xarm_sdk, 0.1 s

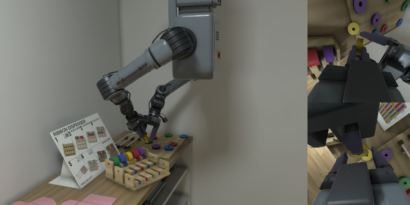R 319 -182 137, 23 41 -88, 87 -49 0, 76. L 332 -159 157, -25 -46 -85, -41 -75 52, 18. Base. Camera -230 1409 677, 29 -94 -20, -96 -29 -3
right.set_servo_cartesian([319.4, -181.8, 136.6, -179.8, -28.2, 60.7])
right.set_gripper_position(692)
left.set_servo_cartesian([332.0, -159.0, 157.5, 148.4, 0.0, -29.0])
left.set_gripper_position(159)
base.move(0.0, 0.0, 0.0)

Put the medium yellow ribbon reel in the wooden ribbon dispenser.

right.set_servo_cartesian([318.8, -182.3, 137.6, -179.8, -28.2, 60.8])
left.set_servo_cartesian([332.0, -158.5, 157.6, 148.4, 0.0, -29.0])
left.set_gripper_position(0)
base.move(0.0, 0.1, 0.0)
